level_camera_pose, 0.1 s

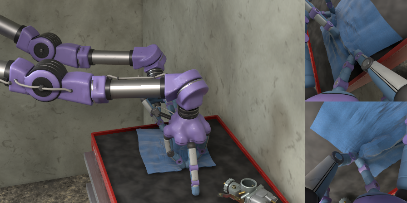R 101 886 1271, -1 100 7, 99 0 17, 0, tips 0 -6 178, 133 0 168, 0 8 179, -133 0 168. L 47 887 1492, 17 61 -77, -98 0 -22, 0, tips 0 6 182, 128 0 171, 1 -12 184, -128 0 171. Camera 905, 0 47 88, 100 0 0
R525721568499600507599500517000t500500500i500500500m500500500r500500500 L512722623517561423402500478000t500500500i500500500m500500500r500500500

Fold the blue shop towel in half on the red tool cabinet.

R525722568499600507599500517000t500508495i492500505m500486492r506500504 L512722623517562423402500478000t500485492i491500505m499522488r509500505
